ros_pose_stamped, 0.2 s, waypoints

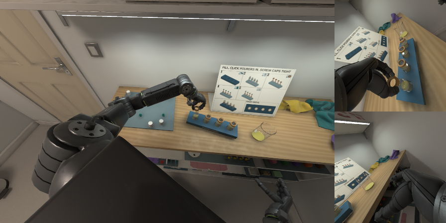R 412 -272 919, 77 54 -34, 57 -82 -1, 81, tips 13 -10 103, 18 89 104, 4 90 105, -11 90 102, -24 88 86. L 545 144 978, 0 0 -100, -75 66 0, 26, tips 13 -19 104, 20 -56 105, 6 -58 105, -9 -35 47, -18 -35 43. Base. Head 36 52. Camera 113 43 1473, 50 36 -79, 59 -81 0
right_pose: {position: {x: 0.4116, y: -0.2721, z: 0.9189}, orientation: {x: -0.781, y: -0.243, z: -0.548, w: 0.174}}
right_gripper: {position: 0.0806}
right_thumb: {thumb_x: 0.0126, thumb_y: -0.0102, thumb_z: 0.1029}
right_index: {index_x: 0.0178, index_y: 0.0890, index_z: 0.1043}
right_middle: {middle_x: 0.0037, middle_y: 0.0896, middle_z: 0.1053}
right_ring: {ring_x: -0.0111, ring_y: 0.0898, ring_z: 0.1021}
right_little: {little_x: -0.0236, little_y: 0.0877, little_z: 0.0858}
left_pose: {position: {x: 0.5454, y: 0.1440, z: 0.9778}, orientation: {x: 0.413, y: -0.911, z: -0.001, w: 0.002}}
left_gripper: {position: 0.0258}
left_thumb: {thumb_x: 0.0127, thumb_y: -0.0186, thumb_z: 0.1044}
left_index: {index_x: 0.0198, index_y: -0.0557, index_z: 0.1054}
left_middle: {middle_x: 0.0055, middle_y: -0.0583, middle_z: 0.1046}
left_ring: {ring_x: -0.0086, ring_y: -0.0351, ring_z: 0.0469}
left_little: {little_x: -0.0183, little_y: -0.0355, little_z: 0.0426}
base: {forward: 0.0000, left: 0.0000, turn_left: 0.000}
head: {pan: 0.626, tilt: 0.910}

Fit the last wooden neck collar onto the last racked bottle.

right_pose: {position: {x: 0.4112, y: -0.2711, z: 0.9192}, orientation: {x: -0.781, y: -0.243, z: -0.548, w: 0.174}}
right_thumb: {thumb_x: 0.0123, thumb_y: -0.0112, thumb_z: 0.1028}
right_middle: {middle_x: 0.0037, middle_y: 0.0898, middle_z: 0.1053}
right_little: {little_x: -0.0236, little_y: 0.0878, little_z: 0.0859}
left_pose: {position: {x: 0.5480, y: 0.1335, z: 0.9678}, orientation: {x: 0.408, y: -0.913, z: 0.002, w: 0.001}}
left_gripper: {position: 0.0116}
left_thumb: {thumb_x: 0.0132, thumb_y: -0.0304, thumb_z: 0.1016}
left_index: {index_x: 0.0192, index_y: -0.0491, index_z: 0.1033}
left_middle: {middle_x: 0.0054, middle_y: -0.0545, middle_z: 0.1038}
left_ring: {ring_x: -0.0079, ring_y: -0.0344, ring_z: 0.0474}
left_little: {little_x: -0.0179, little_y: -0.0355, little_z: 0.0425}
base: {forward: 0.0003, left: -0.0007, turn_left: -0.001}
